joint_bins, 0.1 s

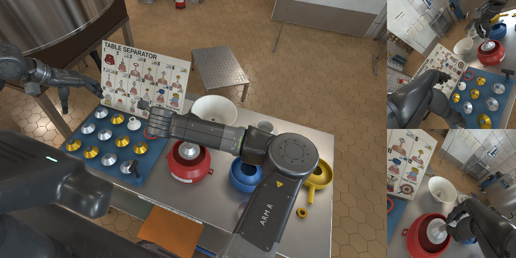R joints 100 14 -94 107 58 -100 111, 470 -2 185, 4 0 -100, 94 -34 4, 4, tips 13 36 123, 23 52 124, 3 58 124, -10 43 56, -22 42 51. L joints 48 80 -17 120 94 -81 7, 396 333 282, 0 -1 -100, -87 50 0, 96, tips 15 12 123, 21 -106 124, 4 -106 125, -13 -107 122, -28 -104 102. Torso joints 257. Base. Camera 62 -188 810, 56 23 -79, 39 -92 1

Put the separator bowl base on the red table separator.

127 126 127 126 128 126 129 0 128 128 128 128 128 128 128 128 128 128 128 128 128 128 128 128 128 128 128 128 128 128 255 128 128 128 128 128 128 128 128 128 128 128 128 128 128 128 128 128 128 128
